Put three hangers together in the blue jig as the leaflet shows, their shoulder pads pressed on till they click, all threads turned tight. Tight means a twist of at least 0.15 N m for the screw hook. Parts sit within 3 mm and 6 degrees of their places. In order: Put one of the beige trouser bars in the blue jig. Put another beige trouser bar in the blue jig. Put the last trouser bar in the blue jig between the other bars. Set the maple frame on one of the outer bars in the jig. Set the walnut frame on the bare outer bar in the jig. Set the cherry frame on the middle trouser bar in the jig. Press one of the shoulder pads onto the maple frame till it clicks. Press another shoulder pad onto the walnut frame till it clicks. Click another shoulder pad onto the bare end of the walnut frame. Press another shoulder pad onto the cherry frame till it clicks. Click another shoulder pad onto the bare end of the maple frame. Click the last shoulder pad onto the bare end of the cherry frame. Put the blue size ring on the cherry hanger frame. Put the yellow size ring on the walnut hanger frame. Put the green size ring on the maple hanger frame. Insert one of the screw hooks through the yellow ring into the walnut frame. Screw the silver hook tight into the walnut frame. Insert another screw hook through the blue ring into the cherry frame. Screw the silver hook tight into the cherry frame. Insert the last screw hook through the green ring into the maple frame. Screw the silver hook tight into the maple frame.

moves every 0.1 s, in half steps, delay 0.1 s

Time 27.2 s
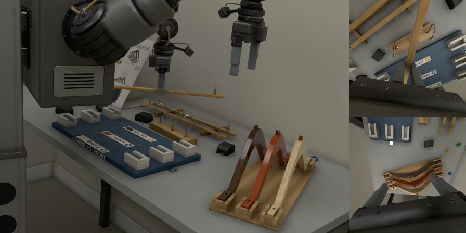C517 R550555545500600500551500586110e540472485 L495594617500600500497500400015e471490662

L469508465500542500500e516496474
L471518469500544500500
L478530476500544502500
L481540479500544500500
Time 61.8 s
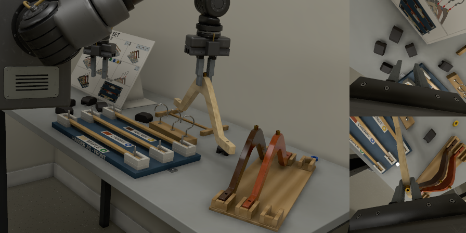C517 R520568552501600500592499538016e520479494 L436598670500600500597500475032e382512687

R392512539500476502500
R386512540500482502500
R380510541500484502500
R380508543500486502500
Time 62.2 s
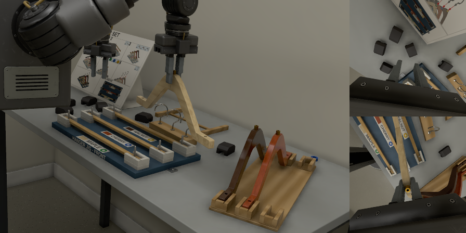C517 R502570558501600500586500551016e517478503 L437598670500600500597500475032e382512687

R380508543500486500500
R380510543500486500500
R378512541502486500500
R380516541502486502500
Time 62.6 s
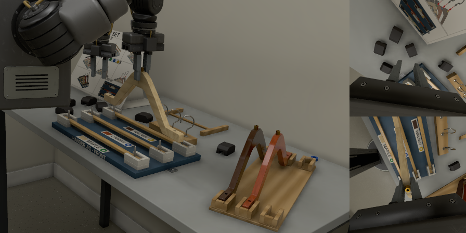C517 R480572567501600500581500559016e510477518 L436598670500600500597500475032e382512687

R386524540500486502500
R397536536500488502500
R427544525500492500500
R457544513502494500500
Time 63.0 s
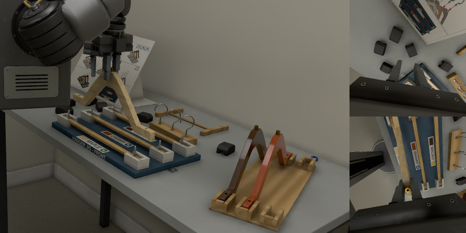C517 R458576574500600499576500566016e499480535 L436598670500600500597500475032e382512687

R485528504
R498512500
hold
hold
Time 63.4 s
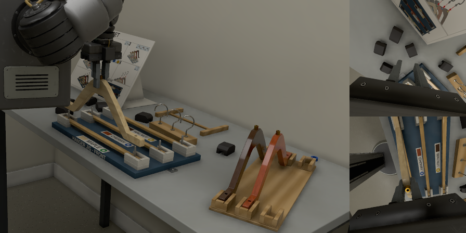C517 R453583576500600500574500568016e496484542 L436598670500600500597500475032e382512687

hold
R502500498
R503504496500502500500
R503506496
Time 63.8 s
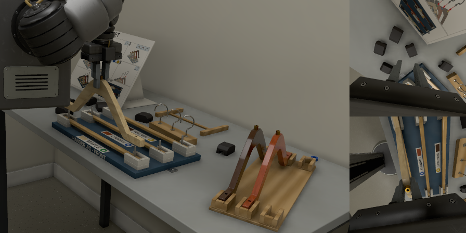C517 R453583576500600500574500568016e496484542 L436598670500600500597500475032e382512687

R500506498
R500506500
R500508500
R500512500
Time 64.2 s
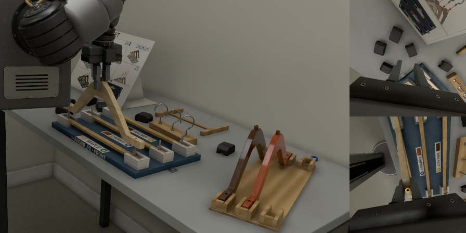C517 R453584576500600500574500567016e496485542 L436598670500600500597500475032e382512687

R500514500
R500512500
hold
hold
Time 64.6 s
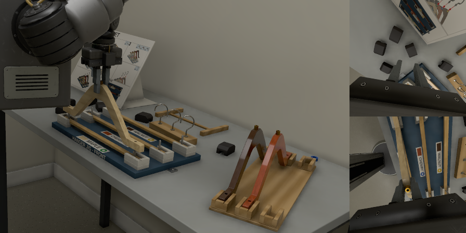C517 R453586576500600500574500567016e496487543 L436598670500600500597500475032e382512687

R500498498
hold
hold
hold
